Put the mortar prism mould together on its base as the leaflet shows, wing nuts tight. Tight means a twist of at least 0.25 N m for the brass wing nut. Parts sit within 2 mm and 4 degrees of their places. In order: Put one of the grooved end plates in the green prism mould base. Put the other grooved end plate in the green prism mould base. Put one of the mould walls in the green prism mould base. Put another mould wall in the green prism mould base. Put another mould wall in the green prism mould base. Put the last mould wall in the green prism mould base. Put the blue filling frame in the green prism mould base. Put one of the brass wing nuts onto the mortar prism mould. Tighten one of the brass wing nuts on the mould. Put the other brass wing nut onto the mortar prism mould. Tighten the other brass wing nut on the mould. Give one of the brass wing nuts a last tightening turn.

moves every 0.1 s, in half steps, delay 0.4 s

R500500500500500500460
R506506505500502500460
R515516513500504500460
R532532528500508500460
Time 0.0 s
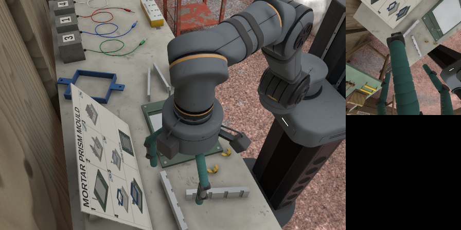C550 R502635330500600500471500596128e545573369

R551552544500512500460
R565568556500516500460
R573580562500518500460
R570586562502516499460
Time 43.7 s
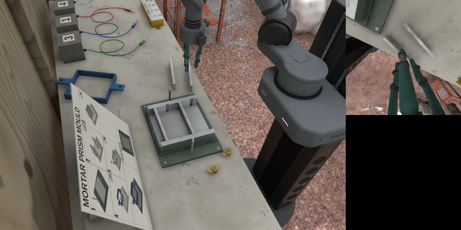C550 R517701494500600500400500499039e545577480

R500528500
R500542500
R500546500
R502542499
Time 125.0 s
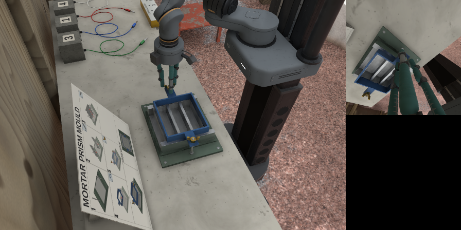C550 R494693455501600500480500598042e518572480

R505490474
R527496479
R534498514
R526500551
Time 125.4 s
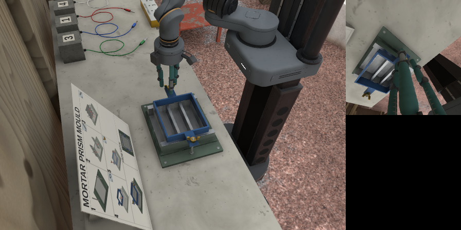C550 R493692454500600500480500598044e518572480

R495500549
R467502523
R454502492
R462502476
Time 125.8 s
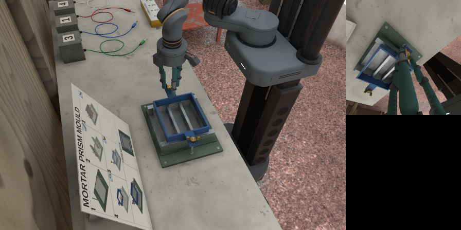C550 R497691451500600501480499598044e521571480

R495500461
R533500457
R542500483
R535500519
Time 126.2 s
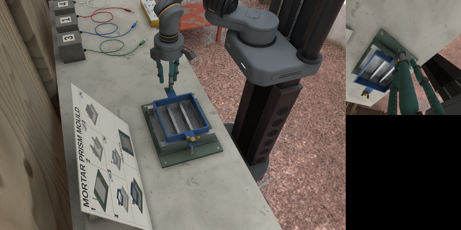C550 R493691457501600500480500598044e519571483

R517500545
R501500547
R468500524
R444500493
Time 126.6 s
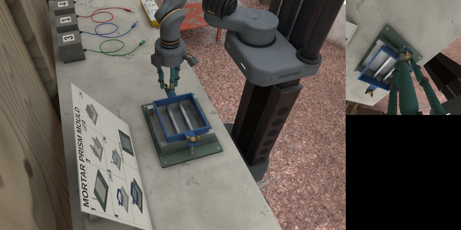C550 R496691451500600501480499598044e520571478

R464502470500500500500
R503500458
R533498464
R540498480
